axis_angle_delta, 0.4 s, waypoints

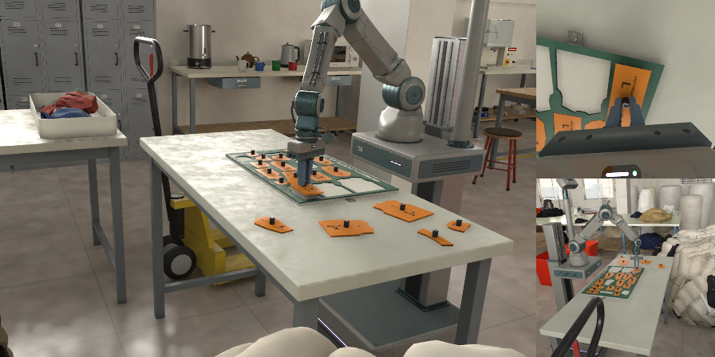R 522 156 867, 0 -1 -100, 96 29 0, 13. Base. Camera 1275 1430 1329, -43 -85 -30, -90 44 4

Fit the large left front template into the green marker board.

position: 0.0 -0.1 -0.6; rotation: 0.02 -0.42 -0.91 0.2; gripper: 0.0
base: 0.0 0.0 0.0
